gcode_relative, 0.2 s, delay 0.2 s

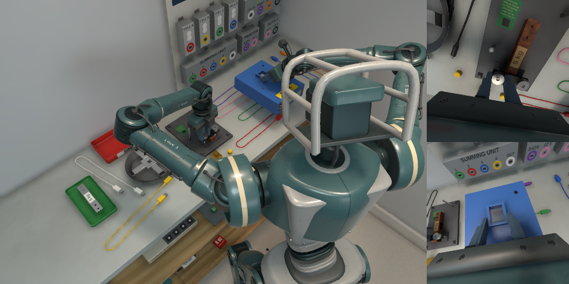R 586 -73 180, 62 34 -71, 49 -87 1, 41. L 447 214 68, -2 -1 -100, 57 -82 0, 25. Base. Camera -384 357 1003, 64 -14 -76, -23 -97 -2

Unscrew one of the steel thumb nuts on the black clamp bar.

T1 G91 G1 X0.0 Y0.0 Z0.0 A0.0 B0.0 C0.0 S30.8
T2 G91 G1 X0.2 Y-0.4 Z0.1 A0.3 B-0.3 C23.7 S0.0
